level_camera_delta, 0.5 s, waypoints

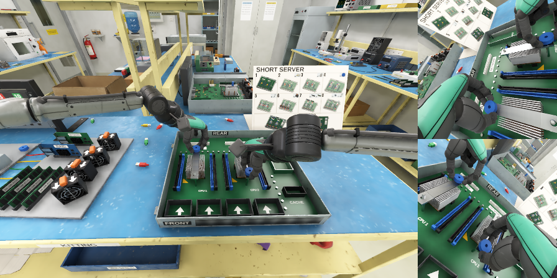R 118 351 301, -2 100 -1, -15 1 99, 18, tips 14 29 124, 24 61 125, 6 63 125, -10 42 56, -22 42 51. L -42 350 404, -1 100 0, -77 0 -63, 18, tips 15 -28 124, 24 -63 125, 6 -61 125, -10 -42 56, -22 -42 51. Base. Camera 432, 0 61 79, 100 0 0

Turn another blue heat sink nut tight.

R500500502499612499486t507522493i497490496m500493497r501499501l501499500 L502500498500611500486t501480493i499507498m500507497r499500499l501501501 B500500500
